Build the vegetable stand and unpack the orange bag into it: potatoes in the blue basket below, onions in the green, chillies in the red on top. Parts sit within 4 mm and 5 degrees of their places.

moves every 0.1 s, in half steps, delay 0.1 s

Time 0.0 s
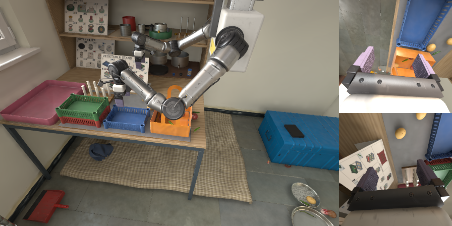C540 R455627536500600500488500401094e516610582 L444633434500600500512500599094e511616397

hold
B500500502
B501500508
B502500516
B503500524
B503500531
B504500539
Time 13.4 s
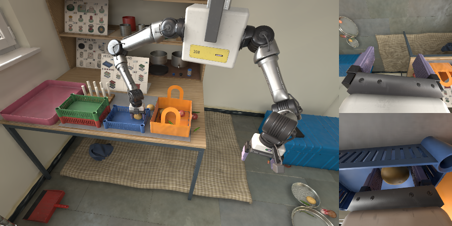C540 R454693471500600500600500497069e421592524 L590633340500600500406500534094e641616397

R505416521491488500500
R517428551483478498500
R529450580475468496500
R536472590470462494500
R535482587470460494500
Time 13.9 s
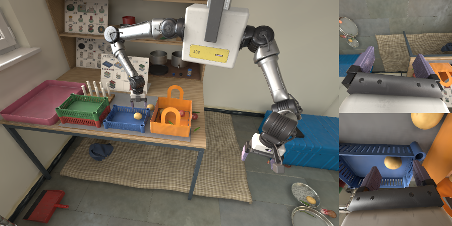C540 R458676483502599486599500516077e418571534 L590633340500600500406500534094e641616397

R534490580472464493500
R531494576478470491500
R529496571480474490500
R522496563486478493500
R519498552489484495500
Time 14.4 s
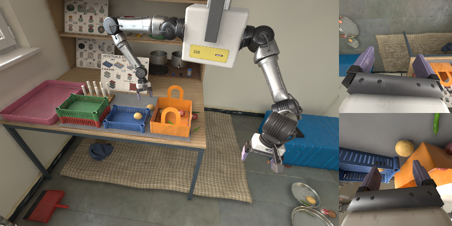C540 R466674503516593467590500543077e418562537 L590633340500600500406500534094e641616397

R513498531493492496500
hold
hold
hold
R502520492500500500505
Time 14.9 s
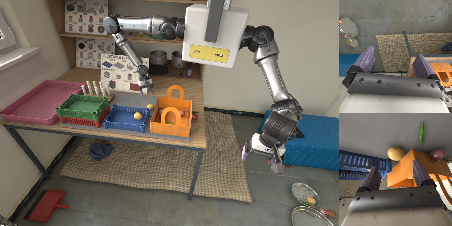C540 R468673509519591464588500547077e419561538 L590633340500600500406500534094e641616397

R505540485
R513562475
R515574470
R515572470
R513562475502500501497
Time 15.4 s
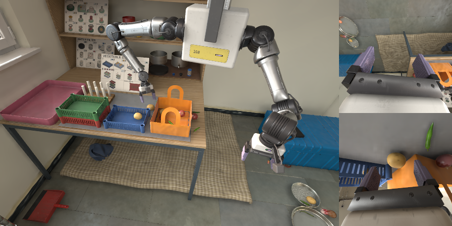C540 R471687503520591464588500547082e421578537 L590633340500600500406500534094e641616397

R509546482
R506534487
R503518495
hold
hold
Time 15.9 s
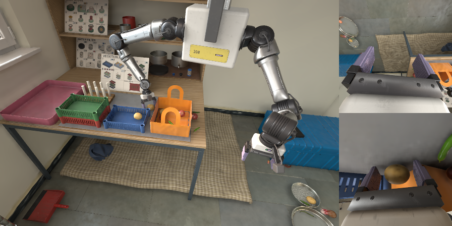C540 R472696500519592465588500547079e423586536 L590633340500600500406500534094e641616397

hold
hold
hold
R500500500500500500463
hold
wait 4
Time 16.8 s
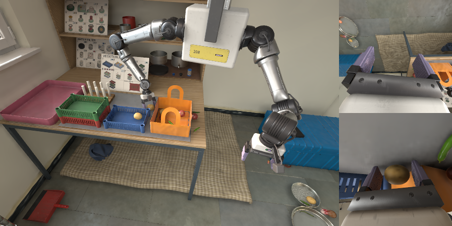C540 R472696500519592465588500547059e423586536 L590633340500600500406500534094e641616397

hold
hold
hold
hold
R496480507
R493460514
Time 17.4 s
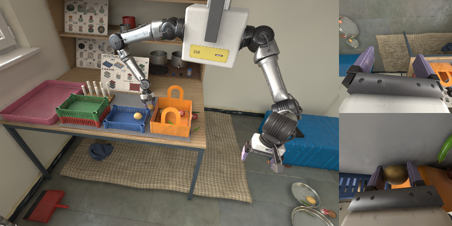C540 R472695500519592465588500547054e423585537 L590633340500600500406500534094e641616397

R484440519
R479430510499498502500
R476432477503496504500
R472446441507496504500
R470462418507494504500
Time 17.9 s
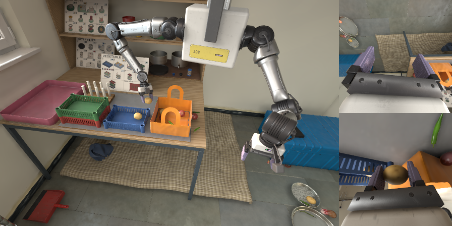C540 R467679497518593468587500549054e419569536 L590633341500600500406500534094e641616397

R473474412509494504500
R472486410509492504500
R469496406511492505500
R464506403510492507500
R462514402510492507500e498550454
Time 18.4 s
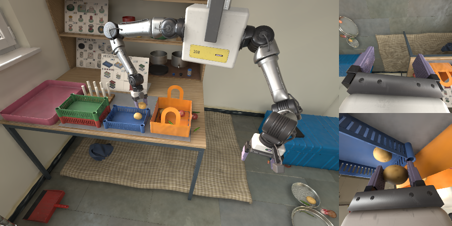C540 R458676473515596477584500555054e418574531 L590633340500600500406500534094e641616397

R465530409508494506500
R469546415508494506500
R483560440
R497566465
R505558487501500503500
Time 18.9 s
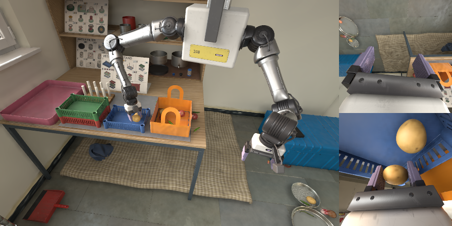C540 R452689455512598483581500558054e420590518 L590633340500600500406500534094e641616397

R504544496
R504524497
R500510500
hold
hold
R500500500500500500500
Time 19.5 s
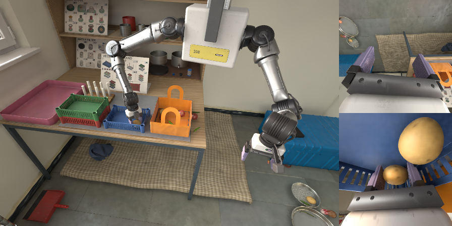C540 R453695454512598483581501558054e421594516 L590633340500600500406500534094e641616397

hold
hold
hold
R500500500500500500515
R500500500500500500512
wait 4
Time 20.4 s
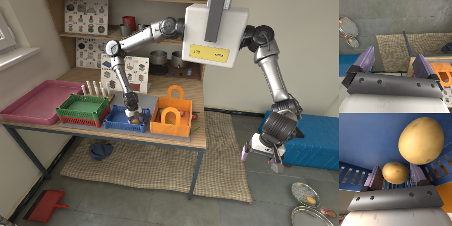C540 R453695454512598483581501558066e421594516 L590633340500600500406500534094e641616397

hold
hold
hold
hold
R497480505
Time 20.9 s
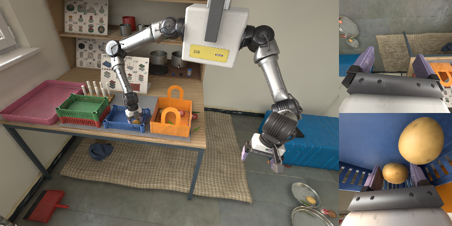C540 R453695454512598483581501558066e421594516 L590633340500600500406500534094e641616397

R496458509502500501500
R495432513504502502500
R504416518505504503500
R530416524512506508500
R559426530521510513500
